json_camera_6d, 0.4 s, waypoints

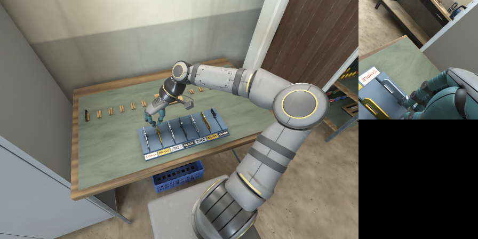R -85 12 652, -3 64 77, -94 23 -23, 3, tips 12 31 104, 21 47 106, 5 46 105. Base. Camera 623, 0 -61 -79
{"arm": {"position": [-0.085, 0.012, 0.652], "rotation": [0.329, 0.734, -0.594, -0.944, 0.235, -0.232], "gripper": 0.003, "thumb": [0.012, 0.031, 0.104], "index": [0.021, 0.047, 0.106], "middle": [0.005, 0.046, 0.105]}, "base": [0.000, 0.000, 0.000]}

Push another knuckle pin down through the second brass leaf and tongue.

{"arm": {"position": [-0.083, 0.017, 0.665], "rotation": [0.334, 0.697, -0.635, -0.932, 0.142, -0.335], "gripper": 0.000, "thumb": [0.013, 0.033, 0.104], "index": [0.020, 0.044, 0.105], "middle": [0.005, 0.046, 0.105]}, "base": [0.000, 0.000, 0.000]}
